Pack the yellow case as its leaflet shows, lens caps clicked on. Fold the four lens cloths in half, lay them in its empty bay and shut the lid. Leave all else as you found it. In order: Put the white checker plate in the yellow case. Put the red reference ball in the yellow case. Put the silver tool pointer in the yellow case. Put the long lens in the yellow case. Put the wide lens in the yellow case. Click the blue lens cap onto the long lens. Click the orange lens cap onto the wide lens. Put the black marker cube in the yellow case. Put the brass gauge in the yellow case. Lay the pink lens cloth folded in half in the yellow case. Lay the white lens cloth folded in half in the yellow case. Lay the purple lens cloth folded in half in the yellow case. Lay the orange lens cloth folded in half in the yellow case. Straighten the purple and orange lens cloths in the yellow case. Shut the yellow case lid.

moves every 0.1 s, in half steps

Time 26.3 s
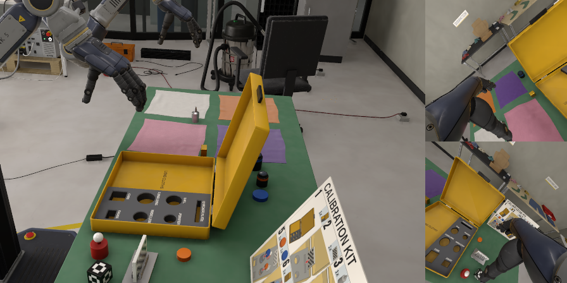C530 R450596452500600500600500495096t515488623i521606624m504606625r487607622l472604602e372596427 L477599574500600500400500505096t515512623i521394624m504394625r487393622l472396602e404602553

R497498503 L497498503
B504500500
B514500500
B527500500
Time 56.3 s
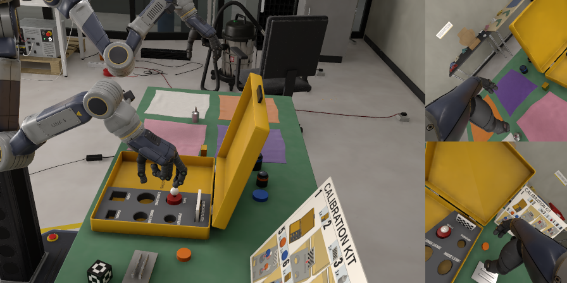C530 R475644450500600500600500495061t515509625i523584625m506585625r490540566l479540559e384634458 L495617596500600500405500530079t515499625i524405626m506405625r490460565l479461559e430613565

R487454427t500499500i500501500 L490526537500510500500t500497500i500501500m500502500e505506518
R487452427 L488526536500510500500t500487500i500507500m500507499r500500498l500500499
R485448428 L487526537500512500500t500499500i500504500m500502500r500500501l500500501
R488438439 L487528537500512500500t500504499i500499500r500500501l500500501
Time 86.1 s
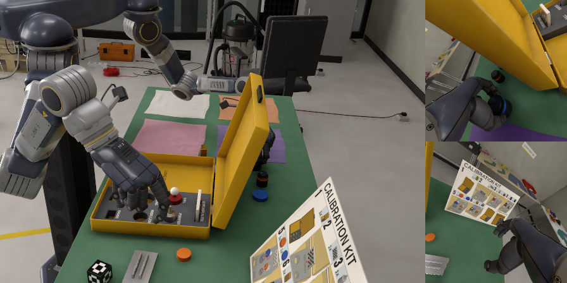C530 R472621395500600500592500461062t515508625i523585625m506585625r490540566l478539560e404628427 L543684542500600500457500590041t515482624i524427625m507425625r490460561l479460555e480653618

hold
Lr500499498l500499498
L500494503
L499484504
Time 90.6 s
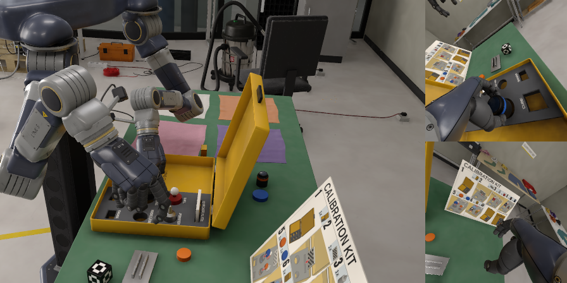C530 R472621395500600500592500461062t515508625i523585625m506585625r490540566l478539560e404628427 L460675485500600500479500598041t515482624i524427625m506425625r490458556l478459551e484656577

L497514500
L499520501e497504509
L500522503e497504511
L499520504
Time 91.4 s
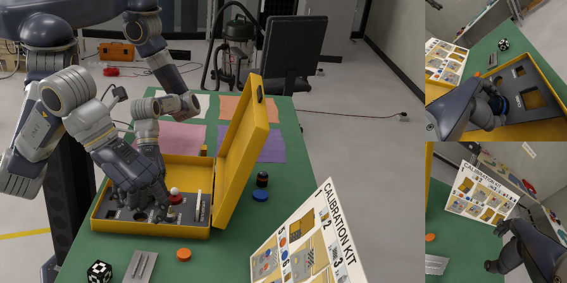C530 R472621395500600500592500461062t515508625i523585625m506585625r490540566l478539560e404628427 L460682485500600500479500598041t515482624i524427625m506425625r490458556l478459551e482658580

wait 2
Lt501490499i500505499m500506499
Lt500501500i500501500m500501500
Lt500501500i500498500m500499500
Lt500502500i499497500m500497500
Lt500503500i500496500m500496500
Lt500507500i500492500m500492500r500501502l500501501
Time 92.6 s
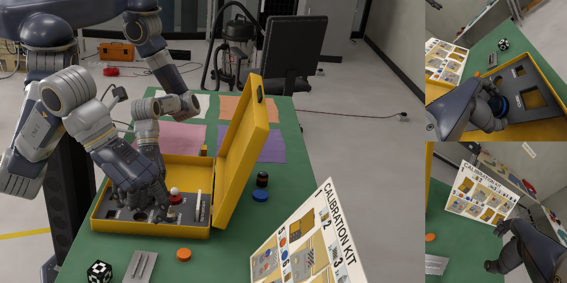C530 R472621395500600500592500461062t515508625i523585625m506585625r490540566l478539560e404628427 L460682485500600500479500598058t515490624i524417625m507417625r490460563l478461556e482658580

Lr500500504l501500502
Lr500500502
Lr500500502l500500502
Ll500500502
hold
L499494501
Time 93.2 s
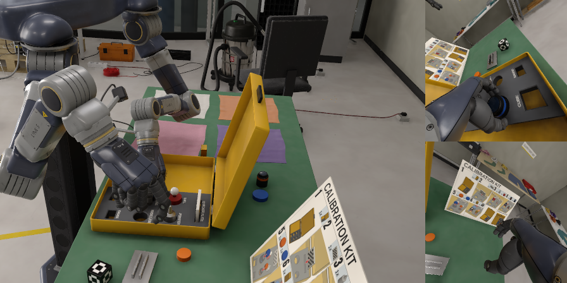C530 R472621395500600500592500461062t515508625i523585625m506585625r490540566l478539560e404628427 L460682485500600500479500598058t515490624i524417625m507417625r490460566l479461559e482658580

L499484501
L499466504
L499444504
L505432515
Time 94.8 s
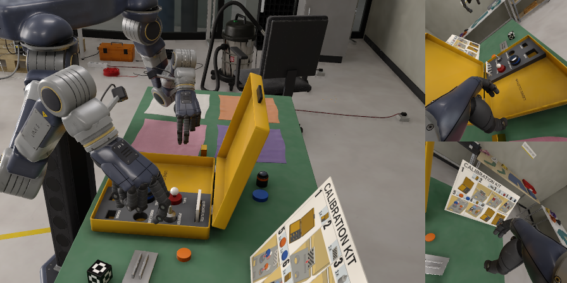C530 R471621395500600500592500461062t515508625i523585625m506585625r490540566l478539560e404628427 L482661535500600499483501599058t515490624i524417625m507417625r490460566l479461559e463661617

L538500591
L544500588501504501500
L555502579501506501500
L567504566501514501500
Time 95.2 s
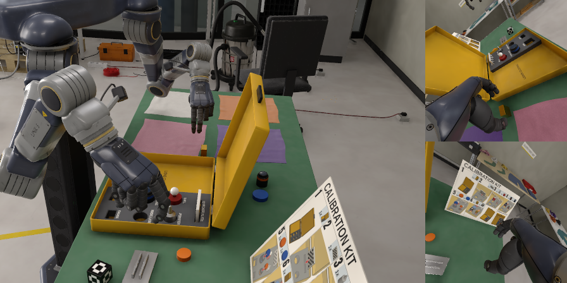C530 R471621395500600500592500461062t515508625i523585625m506585625r490540566l478539560e404628427 L494662556500600500489500599058t515490624i524417625m507417625r490460566l479461559e456657629

L578508552501522501500
L586508537500528500500
L590510524499530499500
L592510519499530499500
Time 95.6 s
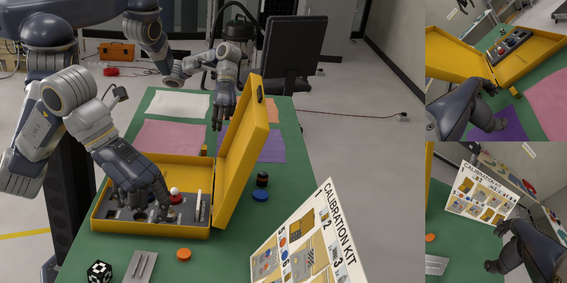C530 R472621395500600500592500461062t515508625i523585625m506585625r490540566l478539560e404628427 L514664563499600499511501599058t515490624i524417625m507417625r490460566l479461559e469649634

L594510517501528499500
L589510510501528499500
L586512499499530499500e583452482
L582516481499528499500e583454468
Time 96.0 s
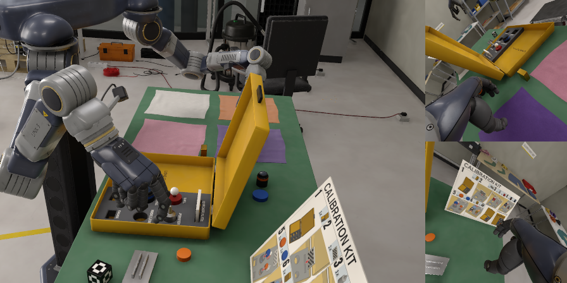C530 R472621395500600500592500461062t515508625i523585625m506585625r490540566l478539560e404628427 L534666563499600499533501594058t515490624i524417625m507417625r490460566l479461559e487639633

L574518457500520497500e576462451
L563518439501516499500e569468439
L550518426501514499500e563472430
L539518418500512497500e553478426
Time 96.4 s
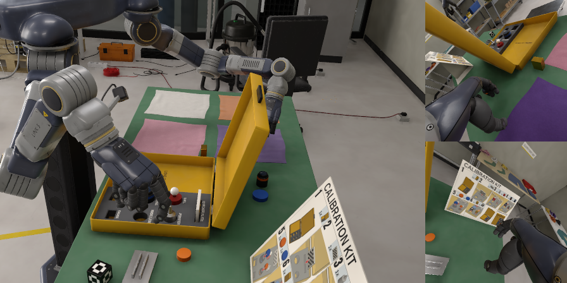C530 R472621395500600500592500461062t515508625i523585625m506585625r490540566l478539560e404628427 L547670548499600500545500589058t515490624i524417625m507417625r490460566l479461559e503631619

L527518413500508497500e543480425
L513514416499504499500
L498510424499502499500
L490506438
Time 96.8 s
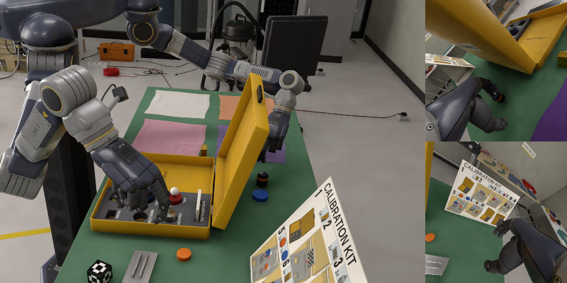C530 R472621395500600500592500461062t515508625i523585625m506585625r490540566l478539560e404628427 L550673530499600500548501588058t515490624i524417625m507417625r490460566l479461559e510628605

L489502459
L494502480
L496500496
hold
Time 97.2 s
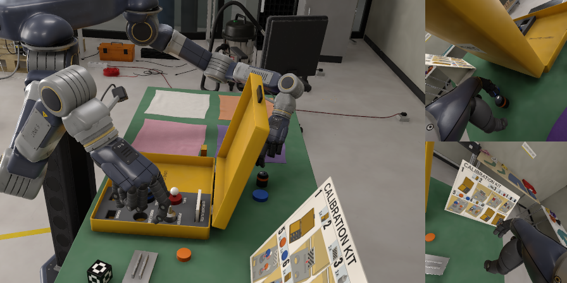C530 R472621395500600500592500461062t515508625i523585625m506585625r490540566l478539560e404628427 L549673526500600500548500588058t515490624i524417625m507417625r490460566l479461559e510628601

hold
L499500501
L497500500
L497502494
L495504487t500499500i500501500m500501500
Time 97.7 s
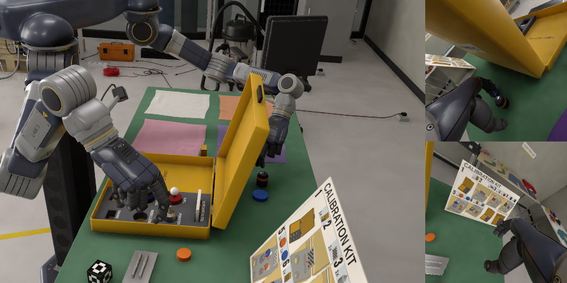C530 R472621395500600500592500461062t515508625i523585625m506585625r490540566l478539560e404628427 L548674525500600500548500588058t515490624i524417625m507417625r490460566l479461559e510629601

L495508479
L494516475t500498500
L492526476t500492500i500504500m500504500r500500498l500500499
L494534483t500498500i500501500m500501500r500500499l500500501
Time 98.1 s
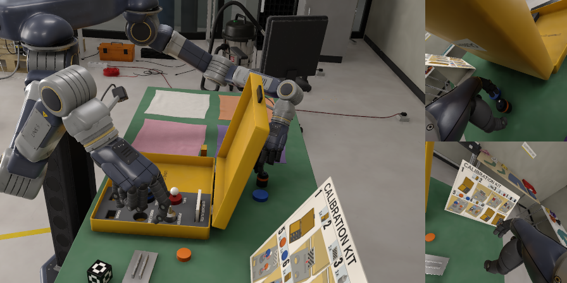C530 R472621395500600500592500461062t515508625i523585625m506585625r490540566l478539560e404628427 L547678520500600500548500588053t515487624i524419625m506418625r490460566l479461559e510630596

L498536493501500499500t500492499i500505499m500505499r500500499l500500499e500502486
L499528499t500501500i500501500m500501500r500500501l500500501
L500518503
L499510504
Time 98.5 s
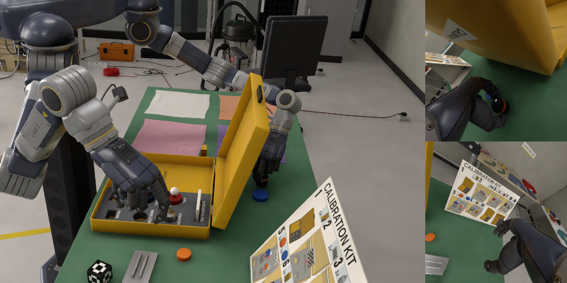C530 R472621395500600500592500461062t515508625i523585625m506585625r490540566l478539560e404628427 L547684519500600501548499588048t515484624i524421625m506421625r490460566l478461560e510631595

L497504503
hold
hold
Lt500495500i500505500m500505500
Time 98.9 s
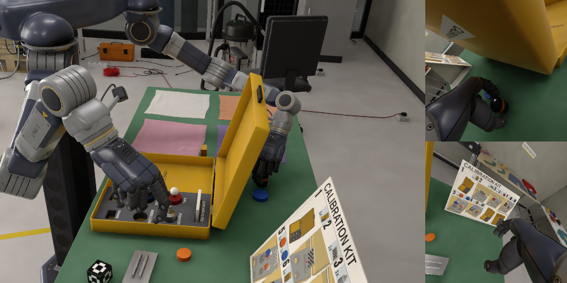C530 R472621395500600500592500461062t515508625i523585625m506585625r490540566l478539560e404628427 L547685519500600501548499588049t515485624i524421625m506421625r490460566l478461560e510631595

hold
Li500505500m500505500
Lt500496500i500505500m500505500
Lt500496500i500505500m500505500
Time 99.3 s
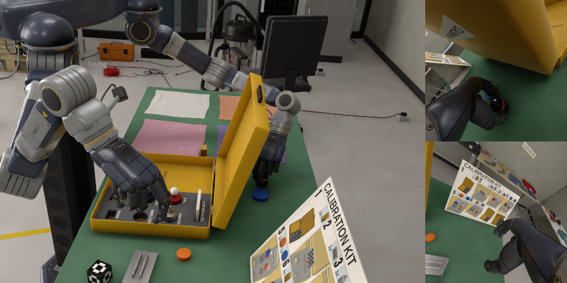C530 R472621395500600500592500461062t515508625i523585625m506585625r490540566l478539560e404628427 L547685519500600500548500588036t515479624i524428625m506428626r490460566l478461560e510631595

Lt500496500i500505500m500502500
Lt500496500i500505500m500499500
Lt500495500i500505500
Lt500497499i500502499m500503499
Lt501490497i499505498m500507498r500500498l501499498
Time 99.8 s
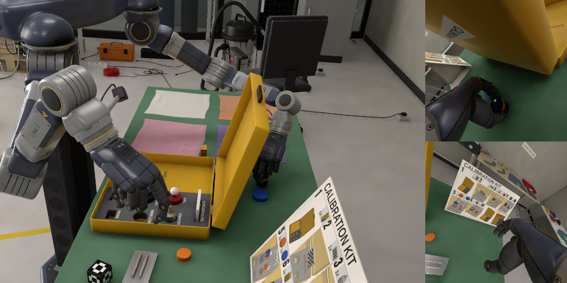C530 R472621395500600500592500461062t515508625i523585625m506585625r490540566l478539560e404628427 L547685519500600500548499588031t515476625i524432626m506428625r490460566l478461560e510631595

Lt501483495i499509497m499510497r500500497
Lt502480494i499510497m499509497r500500497l501499497
Lt501487497i499507498m500506498r500500497
Lr500500497l500500498
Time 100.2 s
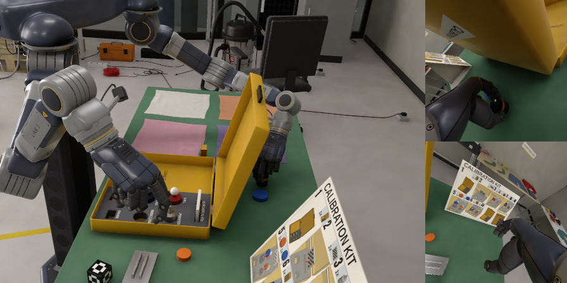C530 R472621395500600500592500461062t515508625i523585625m506585625r490540566l478539560e404628427 L547685519500600501548499588029t515475624i524433625m506430625r490460562l479460556e510631595

Lr500500497l500500498
Lr500500497l500500498
hold
Lr500499497l500499498
hold
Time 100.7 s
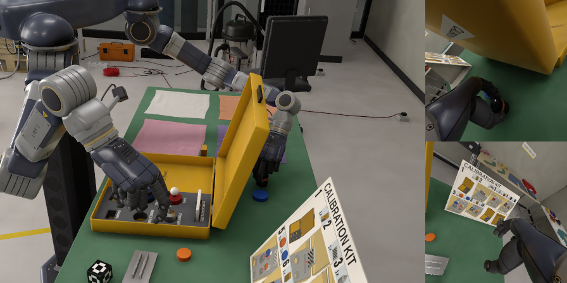C530 R472621395500600500592500461062t515508625i523585625m506585625r490540566l478539560e404628427 L547685519500600501548499588029t515475624i524433625m506430625r490459558l479459553e510631595

hold
Lr499499499l500499498
hold
L499496501
Lr500499499
hold
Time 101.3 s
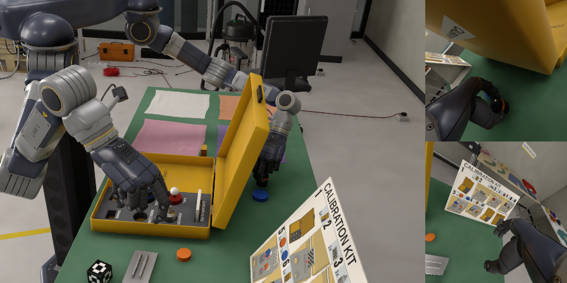C530 R472621395500600500592500461062t515508625i523585625m506585625r490540566l478539560e404628427 L547685519500600501548499588029t515475624i524433625m506430625r490458557l478458551e510631595

hold
L499488504
L502476510
L505458524
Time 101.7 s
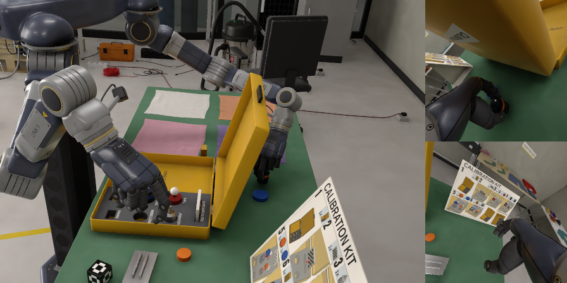C530 R472621395500600500592500461062t515508625i523585625m506585625r490540566l478539560e404628427 L548682519500600500548499588029t515475624i524433625m506430625r490458556l478458551e510630595

L508446541t501486497m500507498r500499500
L512448566t501484496i499508498m500508498
L511460587t502482495i499509498e496490557
L501470598499498501500t502481495m499509497e486496567
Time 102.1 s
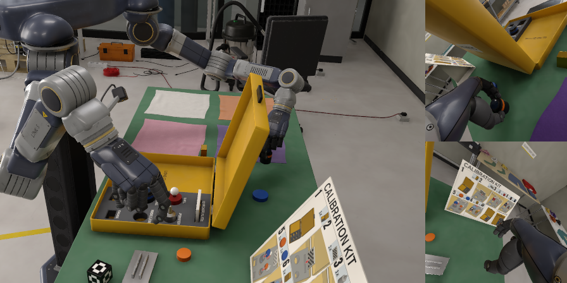C530 R472621395500600500592500461062t515508625i523585625m506585625r490540566l478539560e404628427 L550671535501600500548500588029t515475624i524433625m507430625r490457556l478458551e510628605

L490474601499496501500
L474476597500490500500
L459476590501482501500
L441476579501478501500e438526574
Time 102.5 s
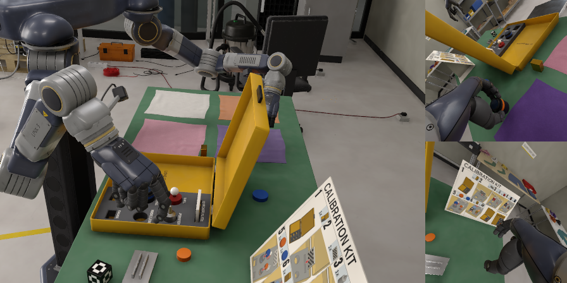C530 R472621395500600500592500461062t515508625i523585625m506585625r490540566l478539560e404628427 L544666556500600500538500592028t515475624i524433625m506430625r490457556l478458551e501632622

L428478567501476501500
L418484543501474501500
L409488518501472501500
L404490497499470501500e421544519
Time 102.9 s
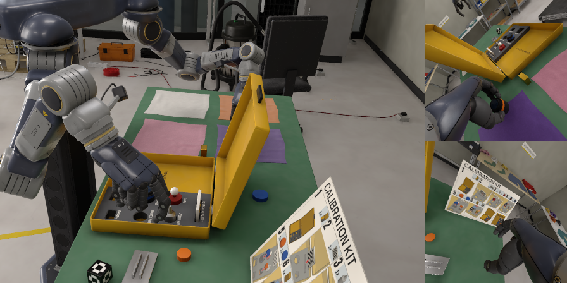C530 R472621395500600500592500461062t515508625i523585625m506585625r490540566l478539560e404628427 L525663564500600500518500598028t515475624i524433625m506430625r490457556l478458551e483641634

L400492483499470501500
L398494477501470501500
L400494475501470501500
L406494466500470500500
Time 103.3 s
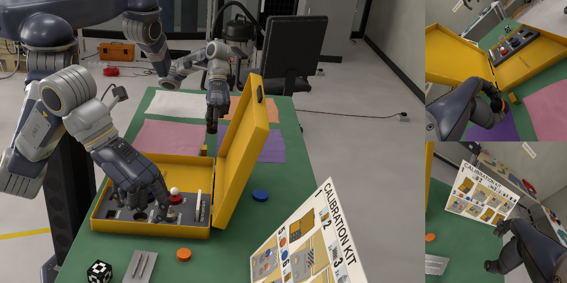C530 R472621395500600500592500461062t515508625i523585625m506585625r490540566l478539560e404628427 L503662558500600501495499600028t515475624i524433625m506430625r490457556l478458551e465651633

L411494454500470500500
L422494437499470501500
L436496425499472501500
L451498421500476500500
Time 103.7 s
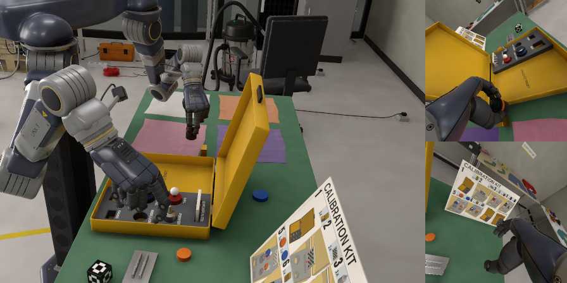C530 R471621395500600500592500461062t515508625i523585625m506585625r490540566l478539560e404628427 L488661543500600500473500596028t515475624i524433625m506430625r490457556l478458551e458659624

L464498419500478500500e530526421
L468498423499480501500e530522419
L470500430500480500500e552504439
L471500431500480500500t501482495i498510497m501509497e581486450
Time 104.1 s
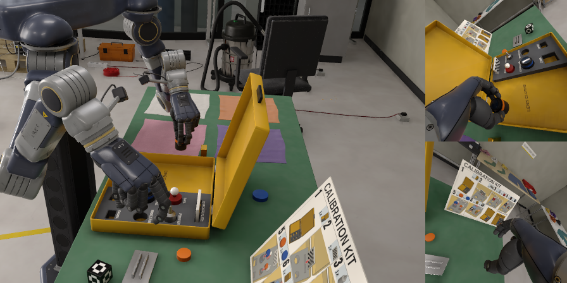C530 R472621395500600500592500461062t515508625i523585625m506585625r490540566l478539560e404628427 L481661527500600501458499591028t515475624i524433625m506430625r490457556l478458551e467662609

L471500429500482500500e596472442
L471498426499482499500e597464427
L468498420497480500500e591454407
L462498412497476500500e569454386
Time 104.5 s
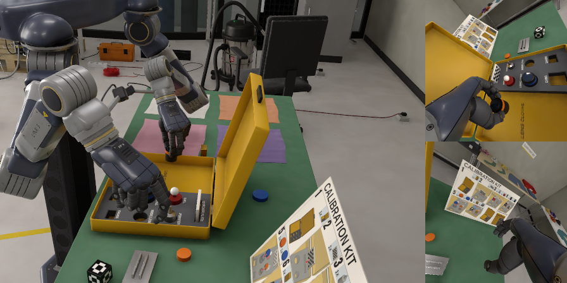C530 R472621395500600500592500461062t515508625i523585625m506585625r490540566l478539560e404628427 L474661509500600501445499583028t515475624i524433625m507430625r490457556l478458551e488654592

L461498408497476500500e530462375
L459498406497476500500e501470377
L459498406499476501500e484470383
L461500408500474500500e474468390
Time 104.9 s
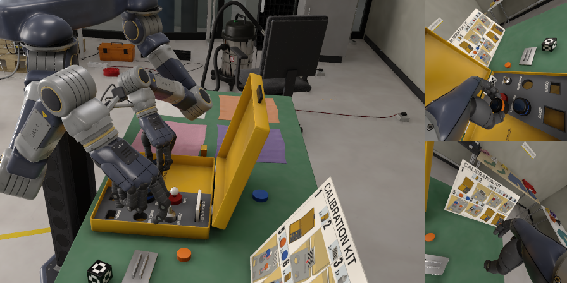C530 R471621395500600500592500461062t515508625i523585625m506585625r490540566l478539560e404628427 L466661488499600501429499571028t515475624i524433625m507430625r490457556l478458551e491647564

L464510410499476499500e466470405
L468522412497480500500e462476423
L475538424497488500500e465486447
L483552445e472498474
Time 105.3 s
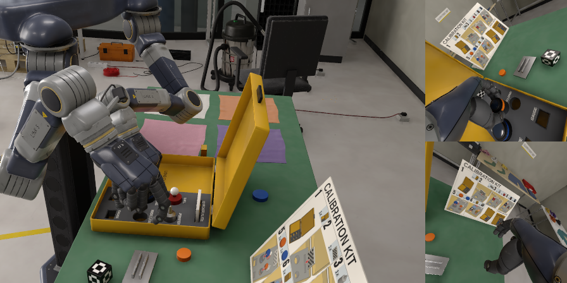C530 R471621395500600500592500461062t515508625i523585625m506585625r490540566l478539560e404628427 L460666471500600501421499561028t515475624i524433625m507430625r490457556l478458551e483641547

L492550465e483504489
L497538483499500501500e491504497
L498522493
hold
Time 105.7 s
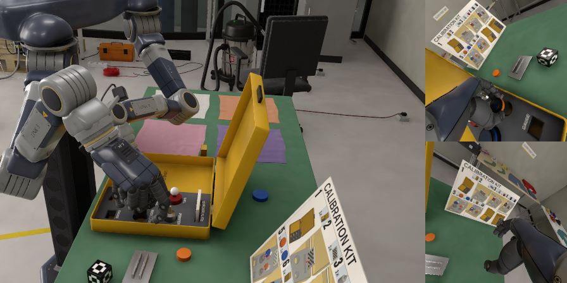C530 R472621395500600500592500461062t515508625i523585625m506585625r490540566l478539560e404628427 L459675465499600500421499561028t515475624i524433625m507430625r490457556l478458551e480642545

hold
hold
L500502503
L500504503
L502510504
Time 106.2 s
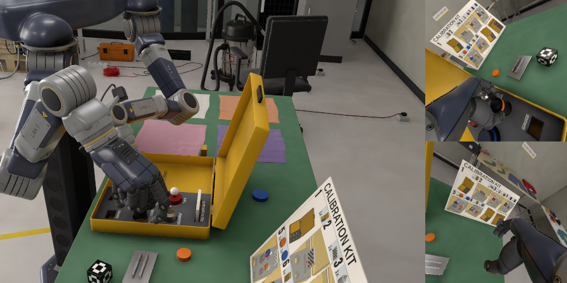C530 R472621395500600500592500461062t515508625i523585625m506585625r490540566l478539560e404628427 L459675465499600500421499561028t515475624i524433625m507430625r490457556l478458551e480642546

L502514504
L500518503
L499522501
L500520503
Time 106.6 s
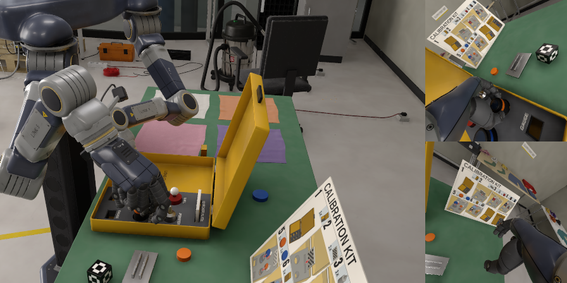C530 R472621395500600500592500461062t515508625i523585625m506585625r490540566l478539560e404628427 L459680465499600500421499561028t515475624i524433625m507430625r490457556l478458551e480644547

L499516504
L500512503
L500506503t503482496
hold
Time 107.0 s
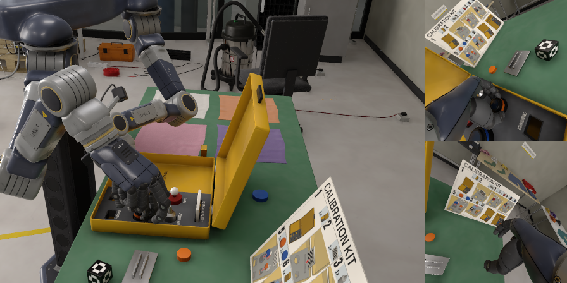C530 R471621395500600500592500461062t515508625i523585625m506585625r490540566l478539560e404628427 L459683465499600500421499561028t515475624i524433625m507430625r490457556l478458551e479645548

L499500501
hold
hold
Lt501486496i499507498m499507497
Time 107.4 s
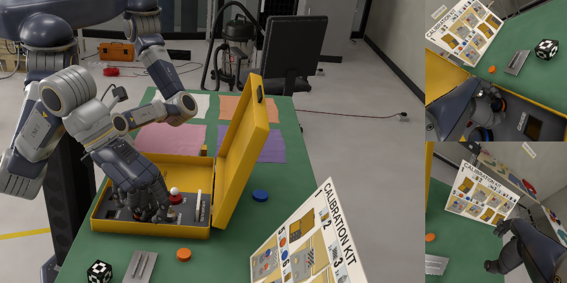C530 R472621395500600500592500461062t515508625i523585625m506585625r490540566l478539560e404628427 L459683465499600500421499561028t516475624i524433625m507430625r490457556l478458551e479645548

Lt500495499i500502499m500502499
Lt500501500i500499500m500499500
Lt500502500i500498500m501498500
Lt500503500i500497500m500497500
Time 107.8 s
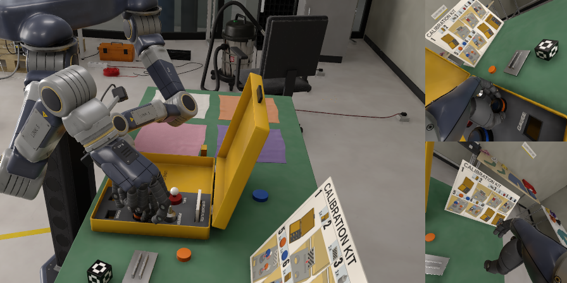C530 R472621395500600500592500461062t515508625i523585625m506585625r490540566l478539560e404628427 L459683465499600500421499561032t516477625i524432625m507429625r490457556l478458551e479645548

Lt500504500i500496500m500496500
Lt500505500i500494500m500496500r500502503l501502502
Lr500501503l501503503
Lm500499500r500502506l500501504
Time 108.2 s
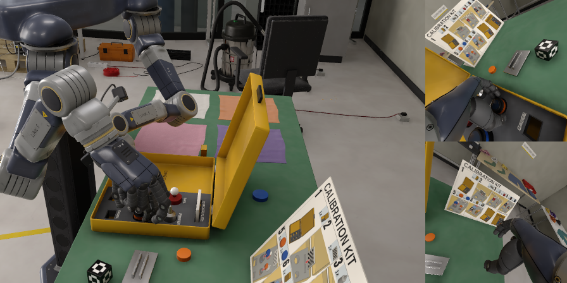C530 R472621395500600500592500461062t515508625i523585625m506585625r490540566l478539560e404628427 L459683465499600500421499561042t516482624i524425625m507424625r490458558l479460553e479645548

Lr500500504l500501503
Lr500500502
Lr500500502l500500502
Lt499500500
Lr500500502l501500502
Lr500500502l501500502
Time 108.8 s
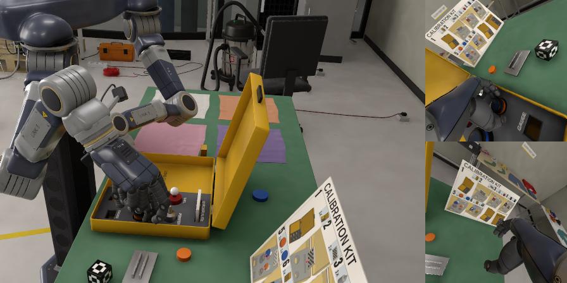C530 R472621395500600500592500461062t515508625i523585625m506585625r490540566l478539560e404628427 L459683465499600500421499561044t515483624i524424625m507424625r490459564l479461558e479645548

L499496504i500499500
L499490504l500500502
L500478503t500501500i500498500m499499500r500501501l500500501
L502458504
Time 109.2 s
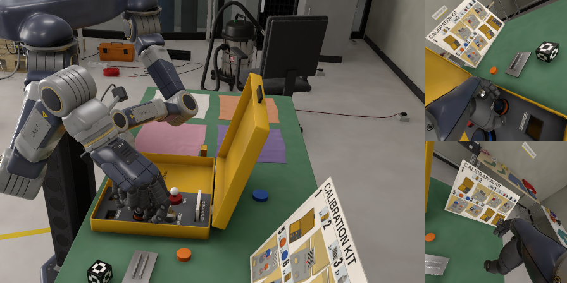C530 R472621395500600500592500461062t515508625i523585625m506585625r490540566l478539560e404628427 L459679465499600500421499561045t515483624i524423625m506424625r490460566l479461560e479644548

L502444510t500503500i500497500m500496500
L506442525501504499500
L512444539500510497500t500504500i500497500m500496500e529492516
L516452553499514499500t500504500i500497500m500497500e535498530
